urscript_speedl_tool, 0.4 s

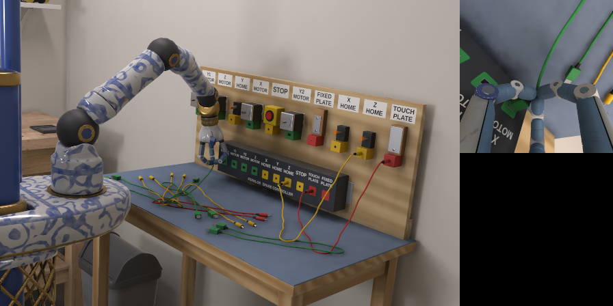R -20 512 2022, 15 98 11, -91 9 41, 2, tips 0 -9 132, 8 5 133, -6 6 132. Base. Camera 582, 2 23 97, 100 -7 0

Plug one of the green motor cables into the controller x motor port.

speedl(in_tool([-0.005, -0.002, 0.002, 0.02, -0.01, 0.00]), a=5)
rq_move(255)
set_thumb([0.000, 0.016, -0.013])
set_index([-0.024, -0.014, -0.022])
set_middle([0.023, -0.012, -0.022])
set_base([0.000, 0.000, 0.000])
